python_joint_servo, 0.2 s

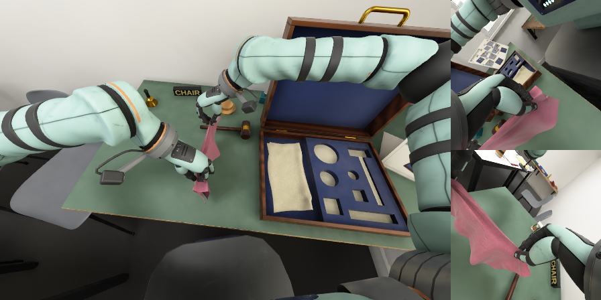R joints 105 56 -82 105 117 -53 6, 507 -12 157, 1 1 -100, 23 97 1, 0, tips 18 33 104, 18 46 105, 4 42 102. L joints 80 54 -52 133 119 -79 13, 337 28 155, 0 0 -100, 23 97 1, 1, tips 16 -31 105, 18 -44 104, 3 -46 104. Torso joints 153. Base. Head -7 44. Camera 201 -10 488, 52 -9 -85, -12 -99 3
right.servo_j([1.831, 0.972, -1.426, 1.835, 2.041, -0.921, 0.111])
right.gripper.move(0.000)
right.move_thumb(0.018, 0.033, 0.104)
right.move_index(0.018, 0.046, 0.105)
right.move_middle(0.004, 0.042, 0.102)
left.servo_j([1.403, 0.942, -0.899, 2.323, 2.076, -1.382, 0.225])
left.gripper.move(0.001)
left.move_thumb(0.016, -0.031, 0.105)
left.move_index(0.018, -0.044, 0.104)
left.move_middle(0.003, -0.046, 0.104)
torso.move(0.153)
base.move(0.000, 0.000, 0.000)
head.move(-0.125, 0.769)

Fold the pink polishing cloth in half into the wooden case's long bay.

right.servo_j([1.780, 1.114, -1.391, 1.911, 2.107, -0.955, 0.026])
right.move_thumb(0.018, 0.036, 0.103)
right.move_index(0.018, 0.042, 0.103)
left.servo_j([1.493, 0.785, -0.972, 2.264, 1.980, -1.367, 0.343])
left.gripper.move(0.000)
left.move_thumb(0.017, -0.036, 0.104)
left.move_index(0.018, -0.042, 0.103)
left.move_middle(0.003, -0.042, 0.103)
